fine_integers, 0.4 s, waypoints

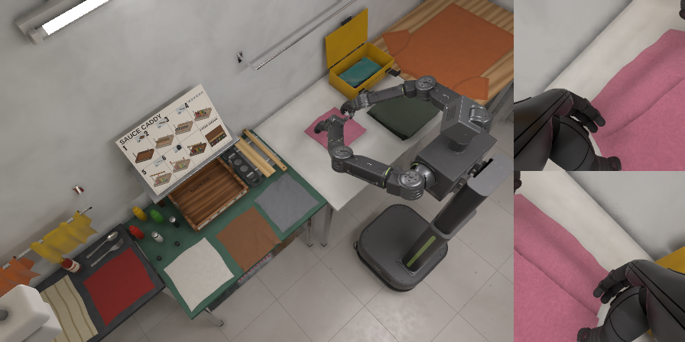R 644 -88 63, -10 0 -100, 100 0 -10, 40, tips 13 13 105, 18 65 105, 4 66 106, -11 66 102, -23 67 92. L 646 84 63, -10 0 -99, -99 1 10, 39, tips 13 -13 104, 18 -65 105, 3 -66 105, -11 -65 102, -23 -67 91. Base. Camera -137 986 1821, 43 -24 -87, -64 -76 -10
64401,-8813,6296,-21715,-21701,1086,3994,1271,1296,10455,1777,6513,10525,377,6586,10558,-1066,6594,10184,-2334,6750,9209,64576,8437,6349,21610,-21786,-1114,3945,1263,-1335,10407,1765,-6517,10486,344,-6563,10518,-1050,-6544,10234,-2332,-6731,9139,0,0,0

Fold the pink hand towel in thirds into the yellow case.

53951,-8472,13164,-22566,-22518,-778,3997,1283,1304,10457,1784,6594,10544,374,6675,10530,-1061,6534,10176,-2366,6704,9150,53820,8244,13251,22503,-22631,778,3982,1241,-1274,10440,1757,-6575,10512,343,-6581,10522,-1047,-6553,10232,-2365,-6704,9180,7,-1,-1
